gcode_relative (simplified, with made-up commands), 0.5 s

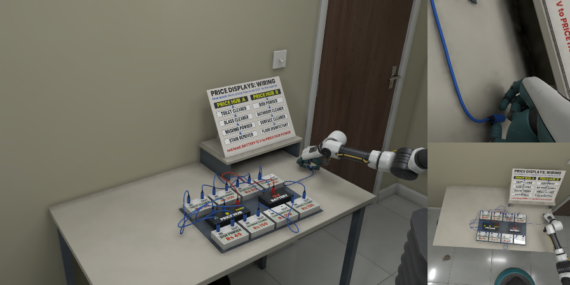R 477 -686 0, -5 -39 -92, 99 -12 0, 11, tips 17 29 107, 17 66 108, 7 43 72, -10 41 64, -21 38 57. Base. Camera 465 1041 899, 24 -87 -42, -96 -27 2

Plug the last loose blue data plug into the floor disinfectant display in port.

G91 G1 X0.1 Y0.3 Z37.3 A1.1 B-0.1 C0.0 S9.4
M100 (little) -0.6 0.7 1.8
